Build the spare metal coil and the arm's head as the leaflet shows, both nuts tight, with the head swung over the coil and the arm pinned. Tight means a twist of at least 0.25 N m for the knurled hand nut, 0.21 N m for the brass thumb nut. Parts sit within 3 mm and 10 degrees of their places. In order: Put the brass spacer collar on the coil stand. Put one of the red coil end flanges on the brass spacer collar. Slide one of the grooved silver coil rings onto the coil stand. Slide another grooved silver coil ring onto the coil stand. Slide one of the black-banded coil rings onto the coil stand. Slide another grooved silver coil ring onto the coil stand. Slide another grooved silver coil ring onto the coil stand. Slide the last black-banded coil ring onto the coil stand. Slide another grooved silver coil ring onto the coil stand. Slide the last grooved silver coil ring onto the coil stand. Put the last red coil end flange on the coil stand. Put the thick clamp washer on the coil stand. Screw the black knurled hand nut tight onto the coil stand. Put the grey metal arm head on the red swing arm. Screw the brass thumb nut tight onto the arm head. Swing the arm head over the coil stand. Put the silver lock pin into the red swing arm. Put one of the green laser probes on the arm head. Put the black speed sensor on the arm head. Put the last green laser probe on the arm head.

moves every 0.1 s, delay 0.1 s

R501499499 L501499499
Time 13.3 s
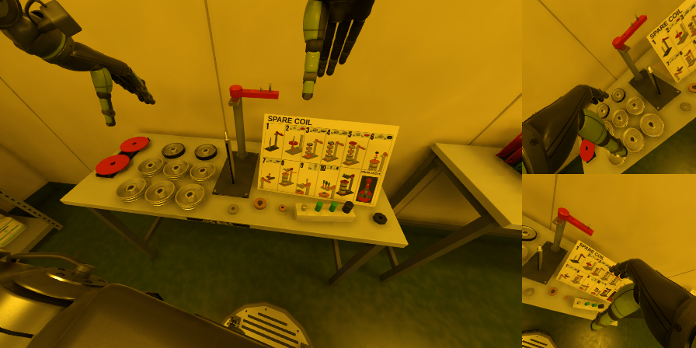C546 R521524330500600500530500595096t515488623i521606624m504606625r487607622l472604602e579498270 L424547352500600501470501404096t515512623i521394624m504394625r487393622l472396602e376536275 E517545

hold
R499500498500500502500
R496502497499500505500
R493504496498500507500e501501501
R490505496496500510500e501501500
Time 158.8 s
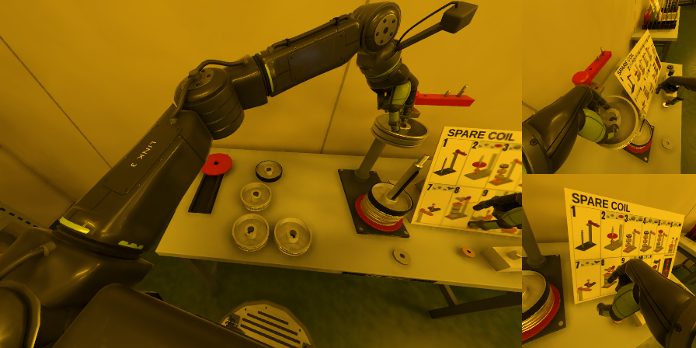C546 R635595308479591535571490569029t515516624i515577626m506543574r490541566l478540559e629552196 L582553342528590466423500436017t515474624i514429625m507455563r490458556l478458551e479531321 E517545

hold
hold
L506497491e505494495
L514497481e511491492
L520498473501500499500e515492491
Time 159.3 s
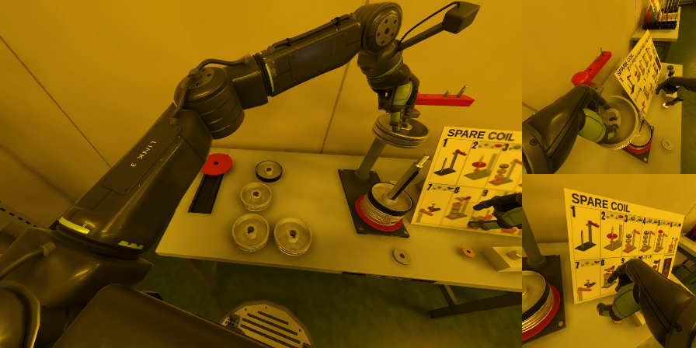C546 R635595308479591535571490569029t515516624i515577626m506543574r490541566l478540559e629552196 L584552340528590466423500436017t515474624i514429625m507455563r490458556l478458551e481529319 E517545

L523500471e517494489
L519504476500499499500
L512509483
L504516492
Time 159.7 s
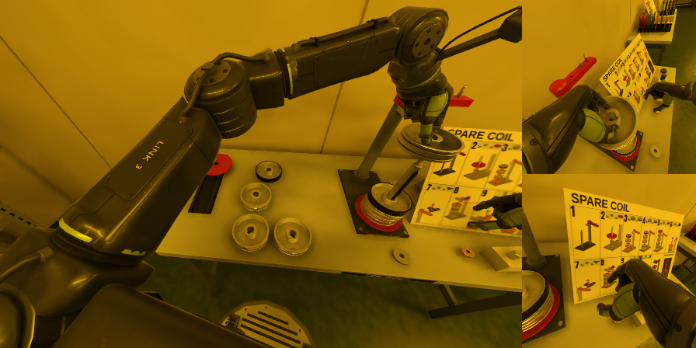C545 R635595308479591535571490569029t515516624i515577626m506543574r490541566l478540559e629552197 L593554329529590467424501435017t515474624i514429625m507455563r490458556l478458551e486528317 E517545

L500520497
L498518500
L498513500
L498510499
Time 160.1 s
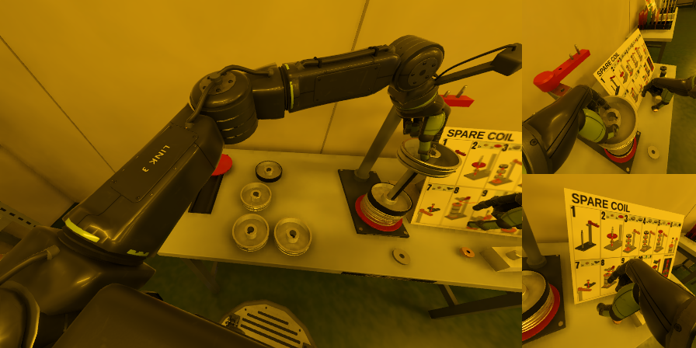C546 R635595308479591535571490569029t515516624i515577626m506543574r490541566l478540559e629552196 L594563328529590467424501435017t515474624i514429625m507455563r490458556l478458551e485533318 E517545

L499510499
L499514500
L500515500
L499524500
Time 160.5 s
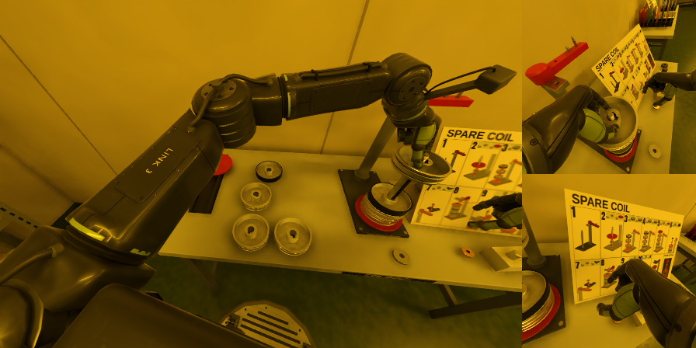C545 R635595308479591535571490569029t515516624i515577626m506543574r490541566l478540559e629552197 L594569328529590466424501435017t515474624i514430625m507455563r490458556l478458551e485536320 E517545

L499534500
L500539500
L499539500
L499533500
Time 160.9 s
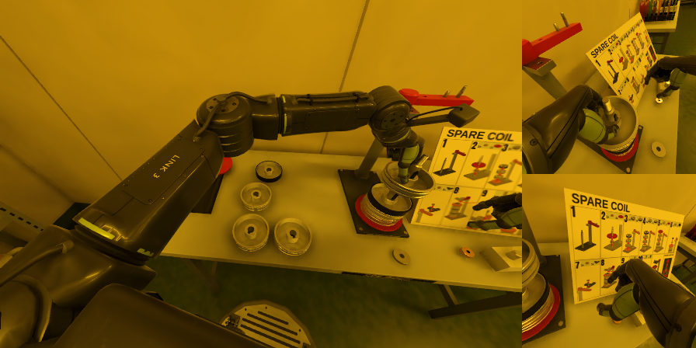C545 R635595308479591535571490569029t515516624i515577626m506543574r490541566l478540559e629552197 L594584328529589466423501436017t515475624i514431625m507455563r490458556l478458551e484545322 E517545

L499524500
L499514500
L499509500
hold
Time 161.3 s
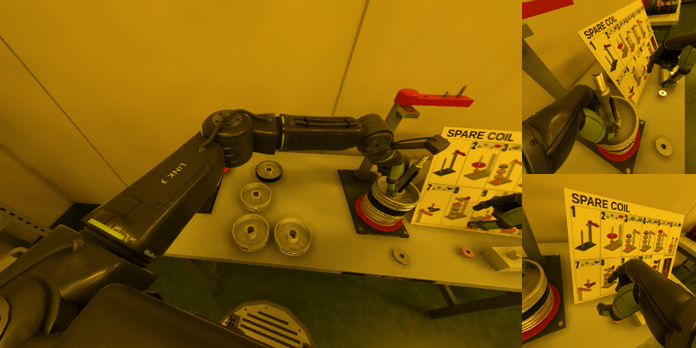C545 R635595308479591535571490569029t515516624i515577626m506543574r490541566l478540559e629552197 L594594328529589466423501436017t515475624i514431625m507455563r490458556l478458551e484549322 E517545

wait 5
Lt501482495i503516495r500499500
Lt500492499i501507499
Lt500501500i500499500r500501500
Lt500503500i500497500r500501500
Lt500504500i500495500
Lt500514500i500485500m500501504r500500503l500501503
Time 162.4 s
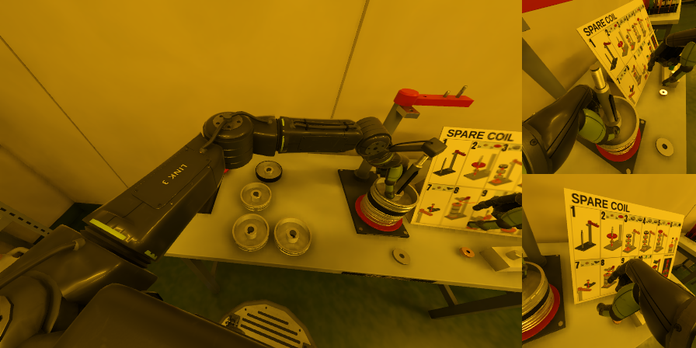C545 R635595308479591535571490569029t515516624i515577626m506543574r490541566l478540559e629552197 L594595328530589466423501436022t515479624i515428625m507455563r490458556l478458551e484549322 E517545

L499499499t500514500i500488500m500502507r500501503
Lt500510500m500501508r500501507l501502506
Lt500503500m500500507l500501503
hold
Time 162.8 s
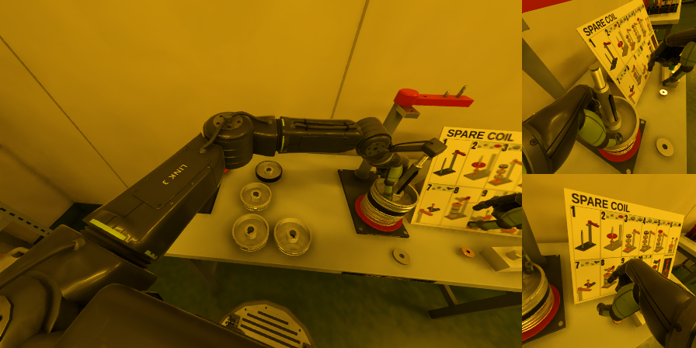C545 R635595308479591535571490569029t515516624i515577626m506543574r490541566l478540559e629552197 L594595328530589466423501436040t515491625i515416625m507456571r490460562l478460556e484549322 E517545

Lm500500503r500500502l500500502
Lr500500502
Lr500500502
L497491501l500500502
L494481505r500500501
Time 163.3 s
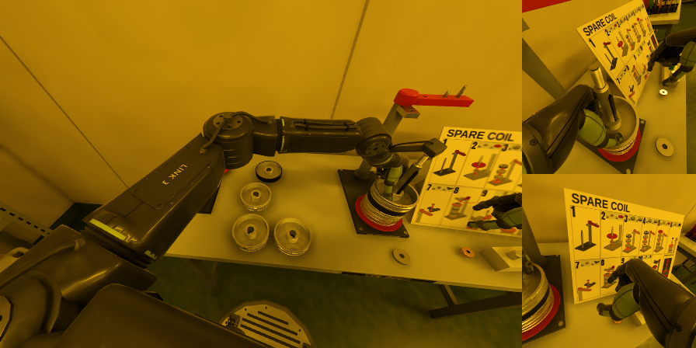C546 R635595308479591535571490569029t515516624i515577626m506543574r490541566l478540559e629552197 L594594328530589466424501436040t515491625i515416625m507456574r490460565l478460558e484549322 E517545

L484478515
L473480524l501501501
L461487522500499500500
L453495512500497500500e455490513
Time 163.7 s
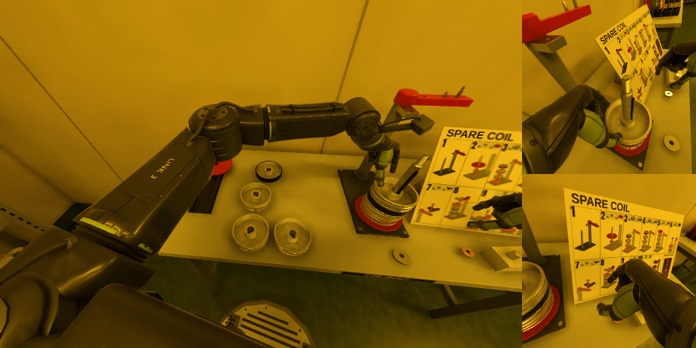C546 R635595308479591535571490569029t515516624i515577626m506543574r490541566l478540559e629552197 L583586336530589467424501435040t515491625i515416625m507456574r490460566l479461560e474546326 E517545

L450501501500496500500e452490511
L450505492500497501500
L451508486500497501500
L452510482500496501500
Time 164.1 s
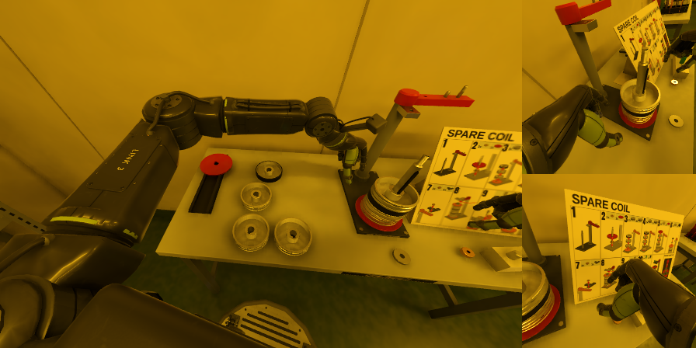C546 R635595308479591535571490569029t515516624i515577626m506543574r490541566l478540559e629552196 L562588334531590469428501431040t515491625i515416625m507456574r490460566l479461560e452543330 E517545

L455511478500496500500
L456513476500497500500
L457514474499497501500
L459515472499496501500e465506494
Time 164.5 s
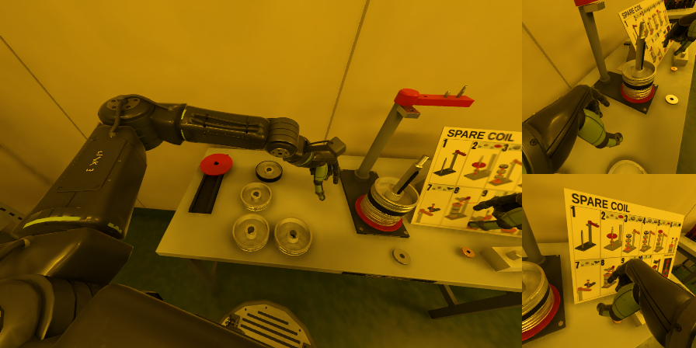C546 R635595308479591535571490569029t515516624i515577626m506543574r490541566l478540559e630552196 L543594324533590471432501427040t515491625i515416625m507456574r490460566l479461560e433545329 E517545

L461517471500496501500e469507493
L462519470500497501500e471511492
L468524474500497501500
L476530480
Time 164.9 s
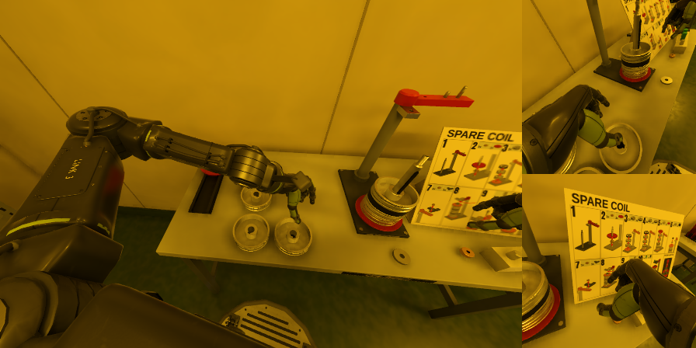C545 R635595308479591535571490569029t515516624i515577626m506543574r490541566l478540559e630552197 L528601313534590473436501423040t515491625i515416625m507456574r490460566l479461560e423548326 E517545

L487529488500499500500
L495523496
L499513499
L499504500
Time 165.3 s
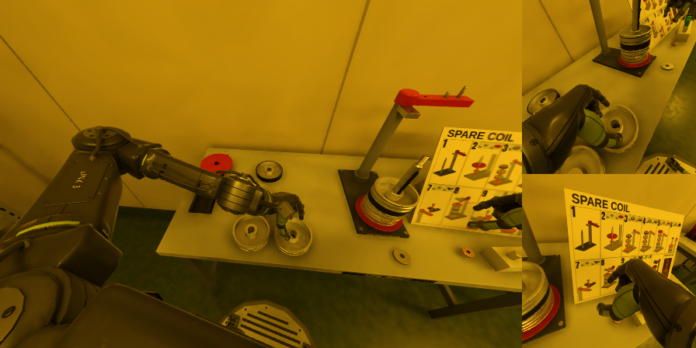C545 R635595308479591535571490569029t515516624i515577626m506543574r490541566l478540559e630552197 L523612309534590473437501422040t515491625i515416625m507456574r490460566l479461560e418558324 E517545

hold
hold
hold
L499508499500499500500t500496500i500505500
L499518499
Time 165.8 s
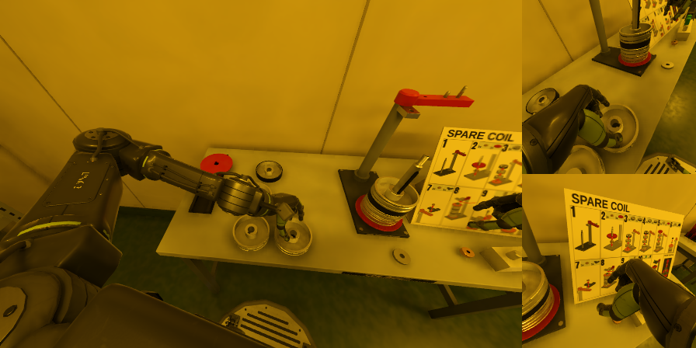C545 R635595308479591535571490569029t515516624i515577626m506543574r490541566l478540559e630552197 L523613309534590473437501422040t515491625i515416625m507456574r490460566l479461560e418559324 E517545

L498521498499499500500i500505500
L498517499t500497500i500504500e501510499
L499509499500499500500t500497500e502505500
Lt500497500e502503500
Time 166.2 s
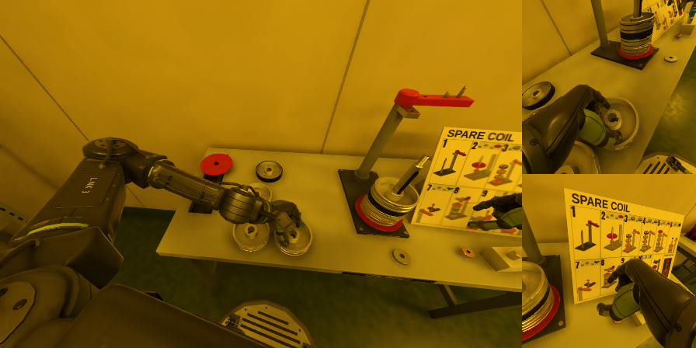C545 R635595308479591535571490569029t515516624i515577626m506543574r490541566l478540559e630552197 L523621309535590473438500421032t515487625i515422625m507456574r490460566l479461560e419565324 E517545

L499500500t500499500i500502500
Lt501492499i501509499m500500499r500500499l500499499
Lt500496500i500504500m499500500r500500499
Lt500499500i500498500r500500501l500499500
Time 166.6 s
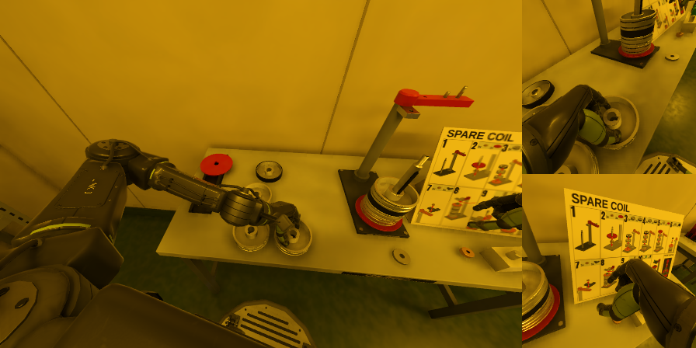C545 R635595308479591535571490569029t515516624i515577626m506543574r490541566l478540559e630552197 L523622309535590473439500421024t515482624i515428625m507456573r490460566l479461559e419565324 E517545

Lt500497500i500498500m500500501r500500501l500500501
Lt500496500i500499500
Lt500495500i500499500
Lt500496500
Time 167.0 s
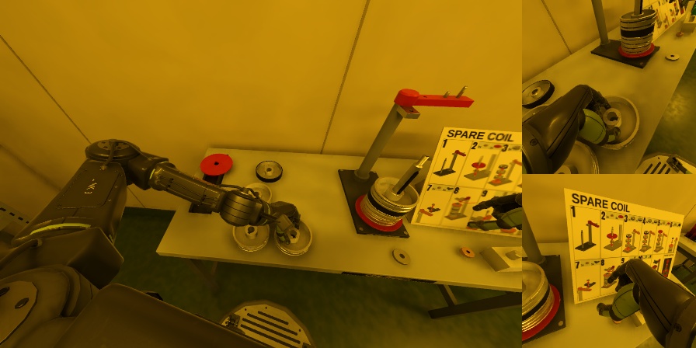C545 R635595308479591535571490569029t515516624i515577626m506543574r490541566l478540559e630552197 L523622309535590473439500421022t515478624i515426625m506456574r490460566l478461560e419565324 E517545

Lt500496500
Lt499500500
Lt500495499i500505500m500500499r500500499l500500499
Lt501488497i501513498m500500497r500500497l500500497
Lt502480495i502519496l501500497
Lt501481494i502518495m500500497r500500497
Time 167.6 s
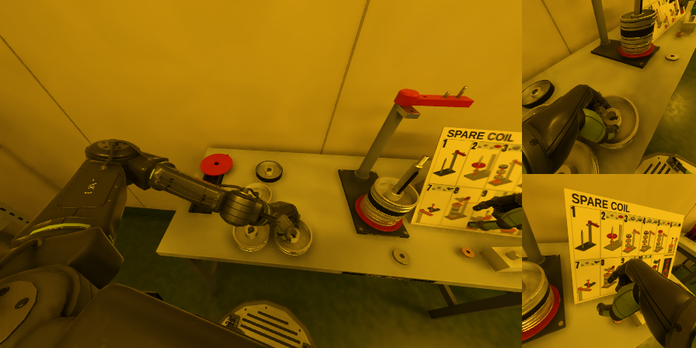C545 R635595308479591535571490569029t515516624i515577626m506543574r490541566l478540559e630552197 L523622309535590473439500421017t515474624i515428625m506456572r490460565l478461558e419565324 E517545

Lt501479494i502520495m500500497r500500497l501499498
Lm500500497l501500498
Lt502480494m500500497r500500497l500500498
Lm500500497r500500497l500500498
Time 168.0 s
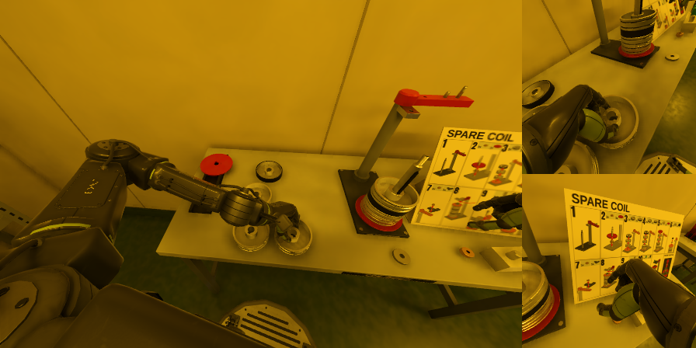C545 R635595308479591535571490569029t515516624i515577626m506543574r490541566l478540559e630552197 L523622309535590473439500421015t515473624i515429625m506456568r490460561l479460555e419565324 E517545

hold
Lm500500497r500499497l500499498
hold
L499492500
L499480500m500499498r500499498l500499498
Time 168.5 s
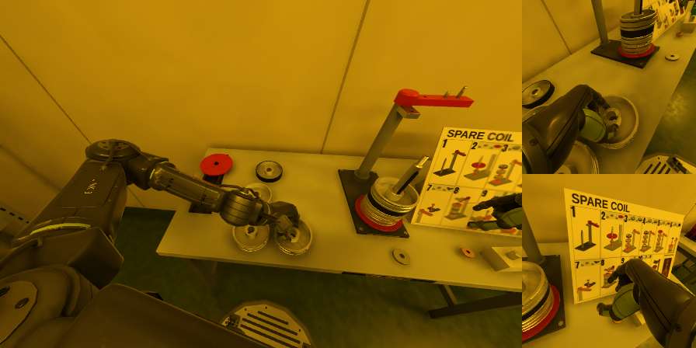C545 R635595308479591535571490569029t515516624i515577626m506543574r490541566l478540559e630552197 L523622309534590473439500421015t515473624i514429625m507456565r490459558l479459553e419565324 E517545

L504468502e503475505
L510459505500502500500
L518455509500503500500r499498499
L524455514500503500500
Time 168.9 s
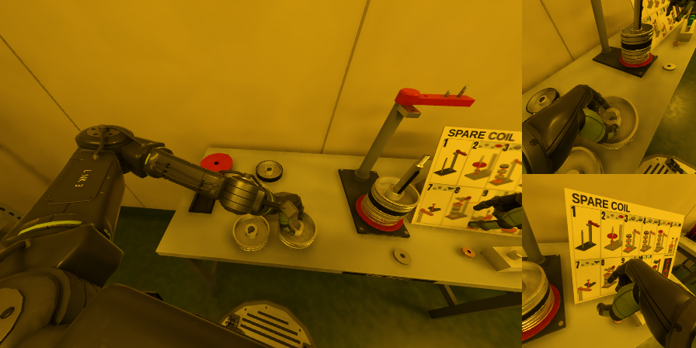C545 R635595308479591535571490569029t515516624i515577626m506543574r490541566l478540559e630552197 L526607310534590473438500422016t515473624i514429625m507455563r490458556l478458551e422552326 E517545

L527457516500504500500
L528458516500504499500e523470503
L528460516500504499500
L529461517500503499500
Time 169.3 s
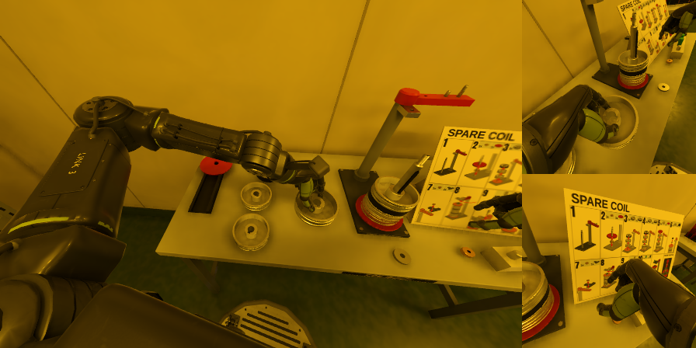C546 R635595308479591535571490569029t515516624i515577626m506543574r490541566l478540559e630552196 L539589317532590471433500425016t515473624i514429625m507455563r490457556l478458551e432540328 E517545

L530461517500503499500
L531462518500504500500
L532463518500504500500
L532465518500503499500
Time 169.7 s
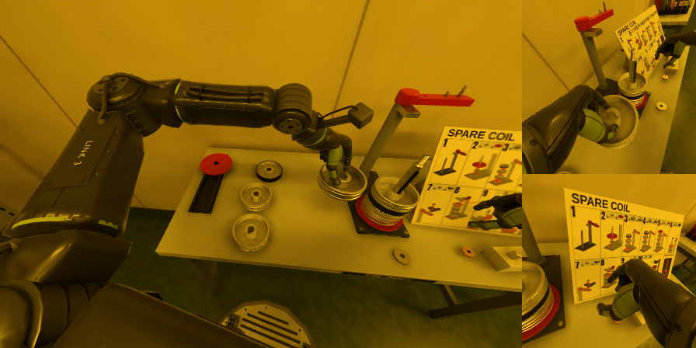C546 R635595308479591535571490569029t515516624i515577626m506543574r490541566l478540559e630552196 L553573326531590469429500429016t515473624i514429625m507455563r490457556l478458551e446533328 E517545

L533466519500503499500e537489497
L534467520500504500500
L535470520501503499500
L536476521501503499500
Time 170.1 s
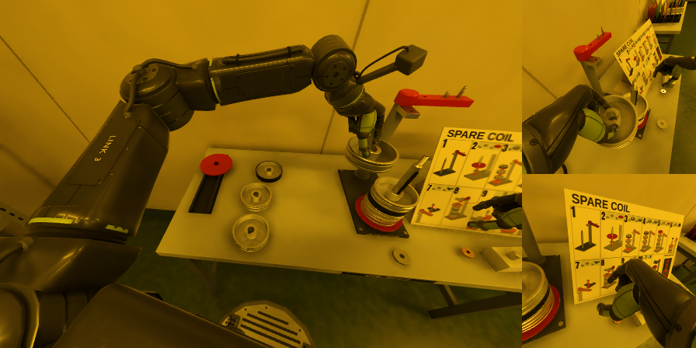C546 R635595308479591535571490569029t515516624i515577626m506543574r490541566l478540559e629552196 L568559334529590467425499434016t515473624i514429625m507455563r490457556l478458551e463531326 E517545

L531482519500503499500
L522489513
L512493508
L504496503501500499500
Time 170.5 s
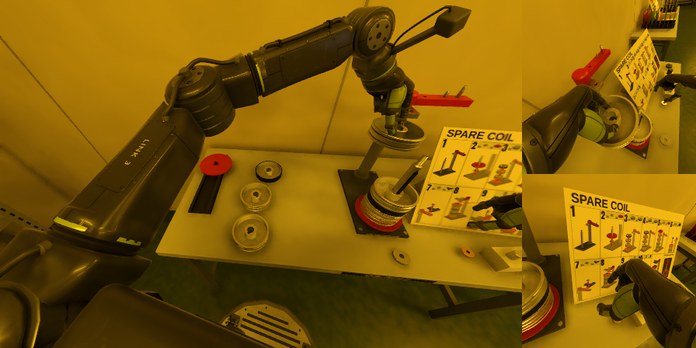C546 R635596308479591535571490569029t515516624i515577626m506543574r490541566l478540559e629552196 L581553341528590466423500436016t515473624i514429625m507455563r490457556l478458551e478531321 E517545

L499498501
hold
hold
hold
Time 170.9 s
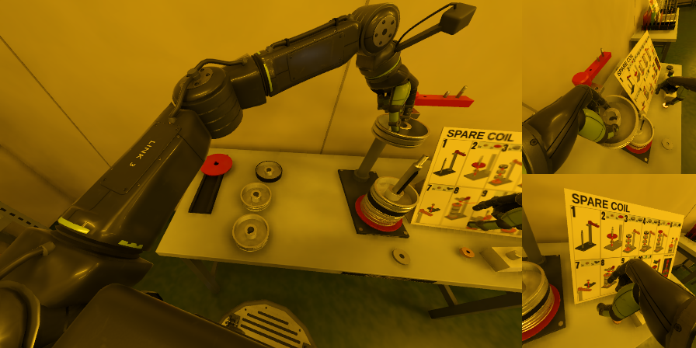C546 R635595308479591535571490569029t515516624i515577626m506543574r490541566l478540559e629552196 L582553342528590466423501436016t515473624i514429625m507455563r490457556l478458551e479531321 E517545

L506498490
L514498480
L521498472
L523499471500500499500e518495489
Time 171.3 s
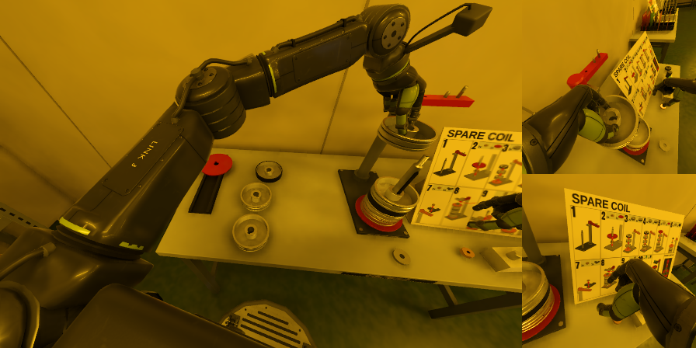C546 R635595308479591535571490569029t515516624i515577626m506543574r490541566l478540559e629552196 L586553337528590466423500436016t515473624i514429625m507455563r490457556l478458551e483530319 E517545

L517506477e512497492
L509513486
L503518494
L500519499
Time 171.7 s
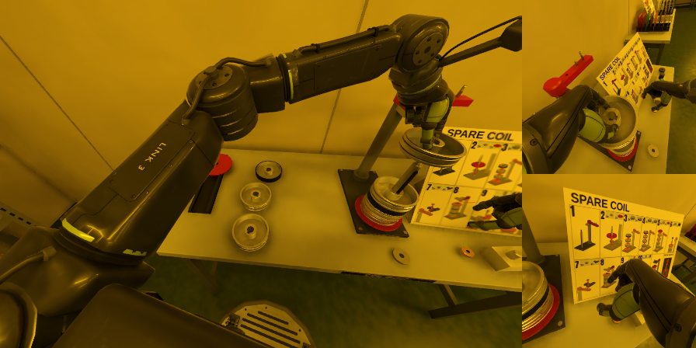C545 R635595308479591535571490569029t515516624i515577626m506543574r490541566l478540559e629552197 L593557328529590466423501437016t515473624i514429625m507455563r490457556l478458551e486531318 E517545

L498517500
L498513499
L498511499
L499511499t501480494i504520495
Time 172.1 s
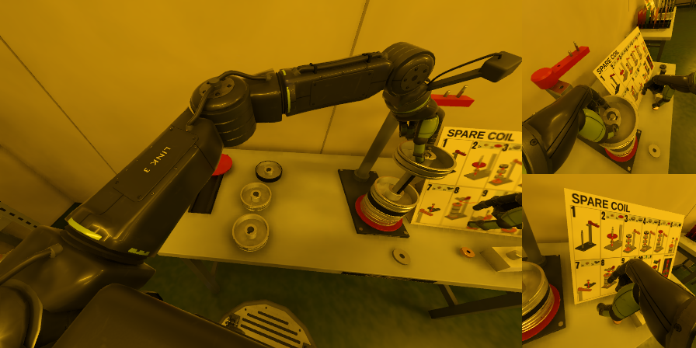C546 R635595308479591535571490569029t515516624i515577626m506543574r490541566l478540559e629552196 L593565328529589466423501437016t515473624i514429625m507455563r490457556l478458551e485534319 E517545

L499513500
L499517500
L499528501
L499536501e499517504
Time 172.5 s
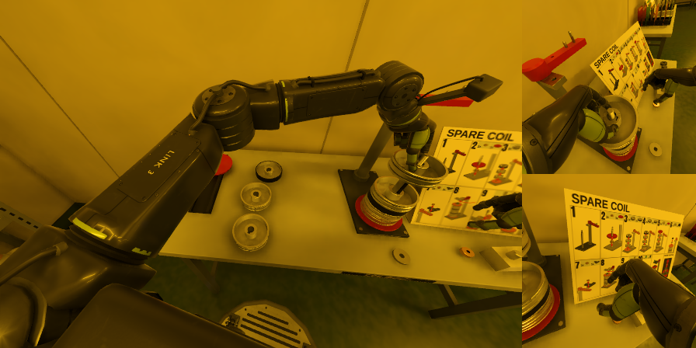C545 R635595308479591535571490569029t515516624i515577626m506543574r490541566l478540559e629552197 L594572328529589466423501437016t514473624i516429625m507455563r490457556l478458551e484539321 E517545

L499534501e500515503
L499525500e500510501
L498516500e501509501
L498509500e501505500
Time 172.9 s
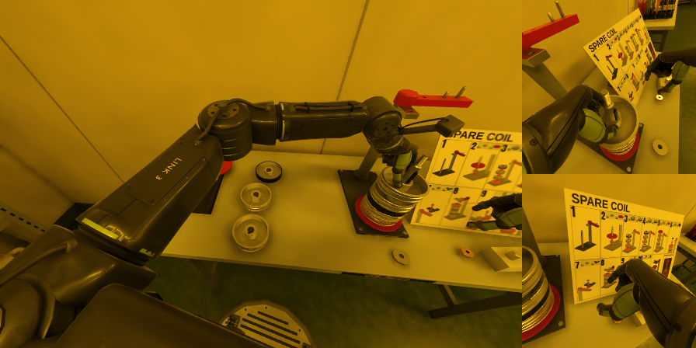C545 R635595308479591535571490569029t515516624i515577626m506543574r490541566l478540559e629552197 L594587328529589466423501437016t514474624i517430625m507455563r490457556l478458551e484545322 E517545

Lt503479494
L499500500
hold
hold
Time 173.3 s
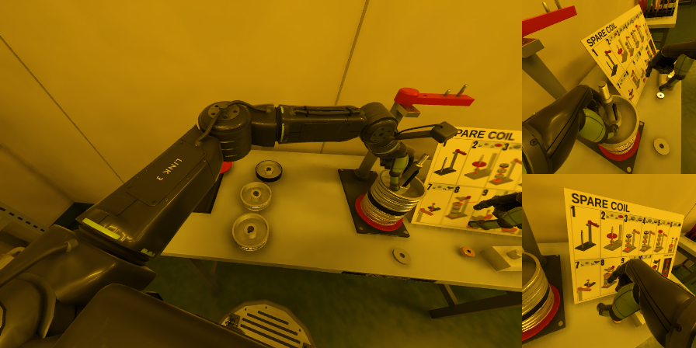C545 R635595308479591535571490569029t515516624i515577626m506543574r490541566l478540559e629552197 L594588328529589466423501437016t515474624i517430625m507455563r490457556l478458551e484545322 E517545

Lt502484496i500514497
Lt501494499i500505499
Lt500501500i500499500
Lt500503500i501497500
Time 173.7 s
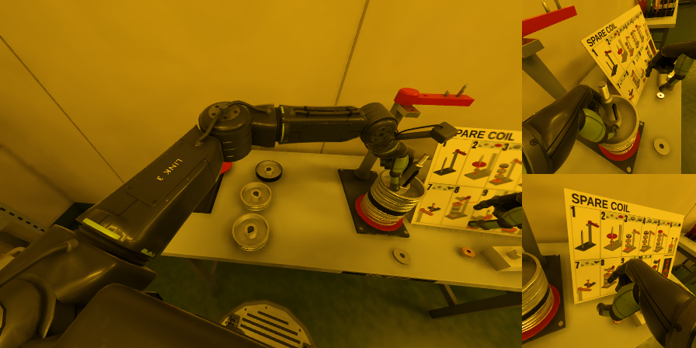C545 R635595308479591535571490569029t515516624i515577626m506543574r490541566l478540559e629552197 L594588328529589466423501437018t515475624i516429625m507455563r490457556l478458551e484545322 E517545

Lt500505500i501495500
Lt500517500i500485500m500501505r500502504l500502504
Li499489500m500502507l500501503
Lt500510500m500502508r500502507l501502506
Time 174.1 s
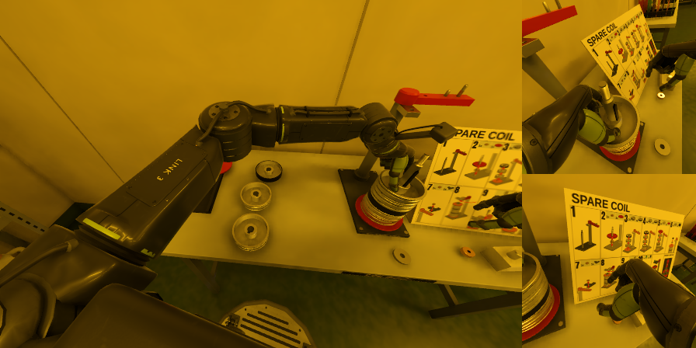C546 R635595308479591535571490569029t515516624i515577626m506543574r490541566l478540559e629552197 L594588328529589466423501437037t515489625i516416626m507457567r490459559l478460553e484545322 E517545

Lm500500506r500500504l501500503
Li499500500m500499504r500500503l500500503
Lr500500502l500500502
Lr500500502
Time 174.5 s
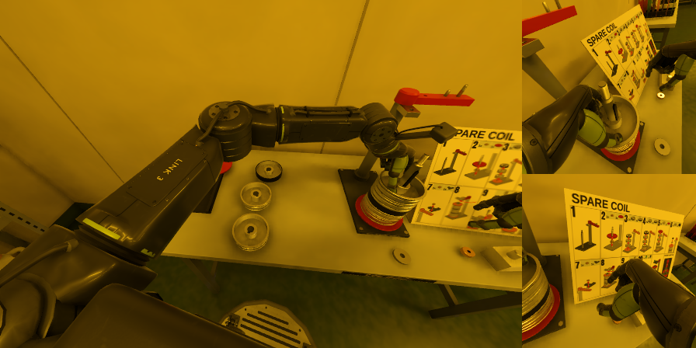C545 R635595308479591535571490569029t515516624i515577626m506543574r490541566l478540559e629552197 L594588328529589466423501437040t515491625i515415625m507456573r490459563l478460558e484545322 E517545

L498497500m500500501r500500502
L496488503r500500502l501500501
L492479507
L480478519r500501501
L468482529l500501501
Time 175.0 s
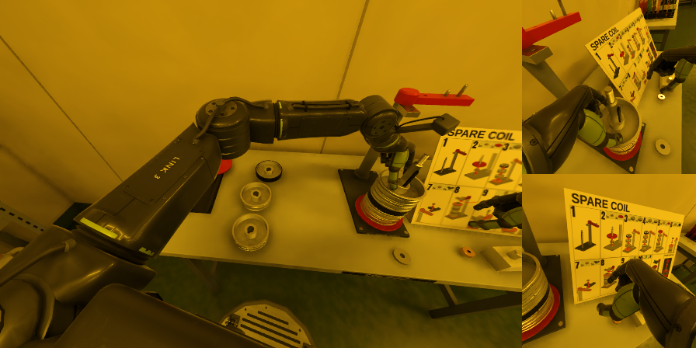C545 R635595308479591535571490569029t515516624i515577626m506543574r490541566l478540559e629552197 L591582331529589466423501437040t515491625i515415625m506457574r490459566l479460559e480542323 E517545

L459490531500499500500
L455499528500498500500e461500512
L453504525500498500500e460503511
L452507523500498500500e460506509
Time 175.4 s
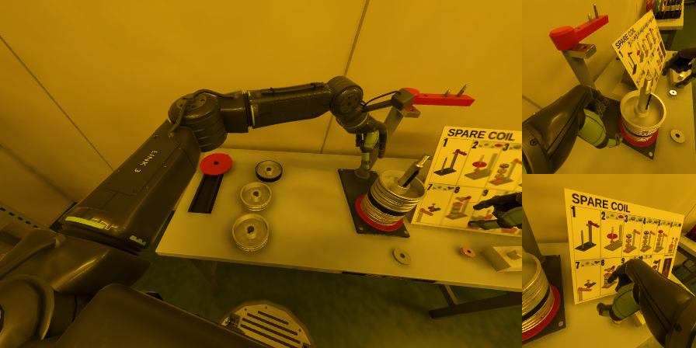C546 R635595308479591535571490569029t515516624i515577626m506543574r490541566l478540559e629552196 L573580344530590467424501435040t515491625i515415625m506456574r490460566l478461560e463543329 E517545

L452511523e461508506
L452512523500498501500
L453513523
L453514523499498500500
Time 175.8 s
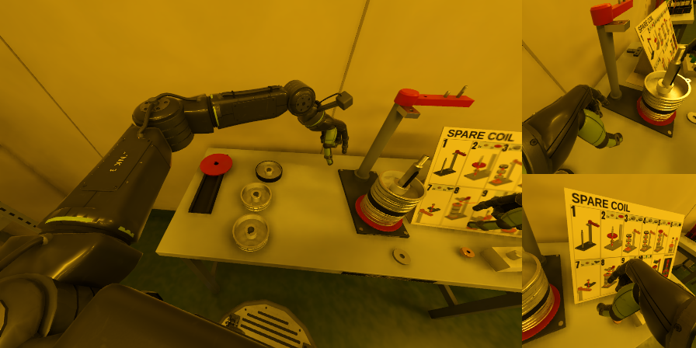C546 R635595308479591535571490569029t515516624i515577626m506543574r490541566l478540559e629552196 L553585355530590468426501432040t515491625i515415625m506456574r490460566l478461560e445548330 E517545

L453515523499498500500
L454516523500498500500e469511496
L455517522500498500500e471509495
L454518522500498500500
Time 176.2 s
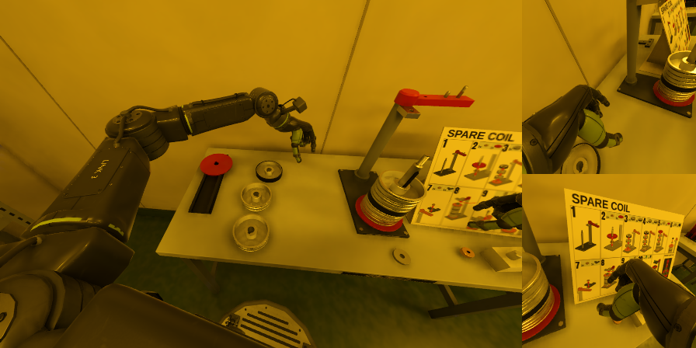C546 R635595308479591535571490569029t515516624i515577626m506543574r490541566l478540559e630552196 L533593365532590469429501430040t515491625i515415625m506457574r490460566l478461560e431553328 E517545

L454520522500498501500
L457521522
L463527519500498500500
L471532514
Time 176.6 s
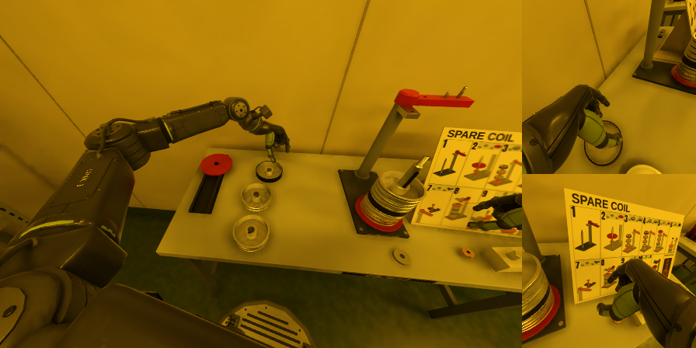C546 R635595308479591535571490569029t515516624i515577626m506543574r490541566l478540559e630552196 L514602376532590470430500428040t515491625i515415625m506457574r490460566l478461560e422560325 E517545

L483529507e495512497
L494522502
L499511500
hold
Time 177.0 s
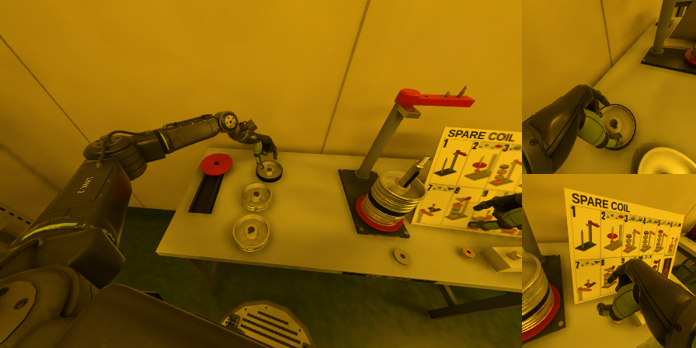C546 R635595307479591535571490569029t515516624i515577626m506543574r490541566l478540559e630552196 L508614378532590470431500427040t515491625i515415625m506456574r490460566l478461560e421564324 E517545

hold
hold
hold
L499509500500498500500t500496500i500505500
L500518501500496500500
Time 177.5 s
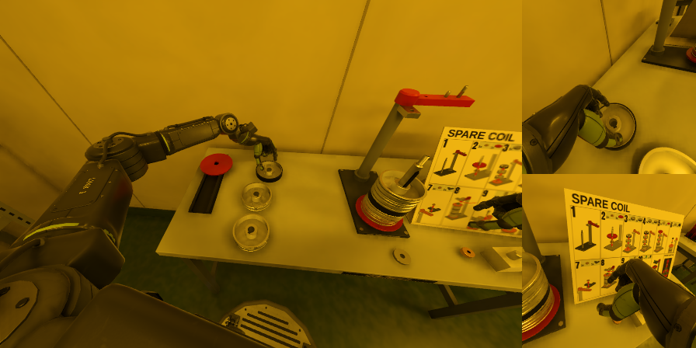C546 R635595308479591535571490569029t515516624i515577626m506543574r490541566l478540559e630552196 L508614379532590470432500427040t515491625i515416625m506457574r490460566l478461560e421565324 E517545

L500521501500496500500i500505500
L499517501500496500500t500497500i500505500
L499510500t500497500
L499502499t500497500
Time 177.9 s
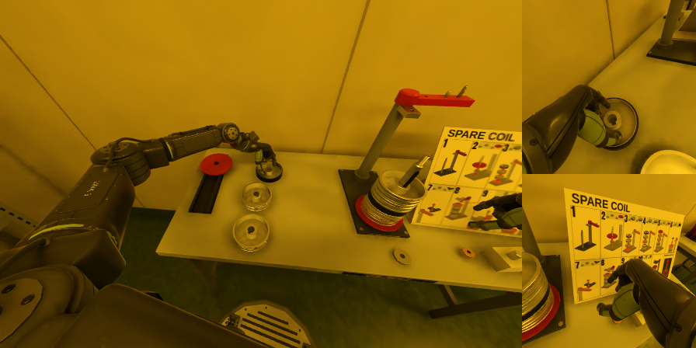C546 R635595308479591535571490569029t515516624i515577626m506543574r490541566l478540559e630552196 L508623379534590472436500423032t515487625i515422625m506457574r490460566l478461560e421568324 E517545

Lt501500500
Lt501495499i501506499m500500499r500500499l501499499
Lt500495500i500505500m499500500r500499500l501500500
Li500505500r500500501
